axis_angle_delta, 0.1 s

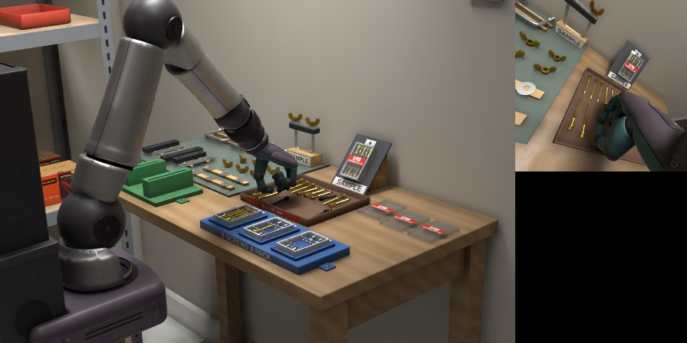R 564 108 20, -4 1 -100, 98 -21 -4, 1, tips 17 35 106, 18 59 108, 7 43 74, -10 40 66, -21 39 60. Base. Camera -537 -1192 653, 60 74 -32, 77 -64 -4

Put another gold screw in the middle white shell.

position: -0.5 1.2 0.2; rotation: 0.04 0.10 -0.99 28.2; gripper: 0.1; thumb: 0.0 0.0 0.0; index: 0.0 0.0 0.0; middle: 0.0 0.0 0.0; ring: 0.0 0.0 -0.1; little: -0.1 0.0 -0.1
base: 0.0 0.0 0.0
